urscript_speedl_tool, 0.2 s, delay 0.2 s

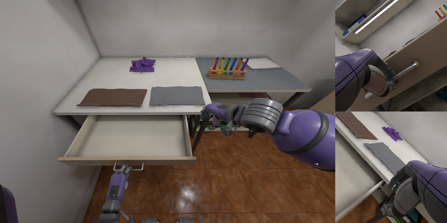R 174 399 285, -3 99 9, -34 -10 94, 40, tips 15 20 124, 21 74 125, 4 74 125, -12 75 122. L -196 612 147, 0 70 72, 0 72 -70, 0, tips 16 -45 122, 25 -53 125, 6 -50 124, -10 -43 56. Base. Head 0 49. Camera 1327, 0 75 66, 100 0 0

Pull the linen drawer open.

speedl(in_tool([0.000, 0.000, 0.000, 0.00, 0.00, 0.00]), a=5) # right
rq_move(150) # right
set_thumb([0.000, 0.000, 0.000]) # right
set_index([0.000, 0.000, 0.000]) # right
set_middle([0.000, 0.000, 0.000]) # right
set_ring([0.000, 0.000, 0.000]) # right
speedl(in_tool([0.000, 0.020, -0.021, 0.00, 0.00, 0.00]), a=5) # left
rq_move(254) # left
set_thumb([0.000, 0.000, 0.000]) # left
set_index([0.000, 0.000, 0.000]) # left
set_middle([0.000, 0.000, 0.000]) # left
set_ring([0.000, 0.000, 0.000]) # left
set_base([0.000, 0.000, 0.00])
set_head([0.00, 0.00])
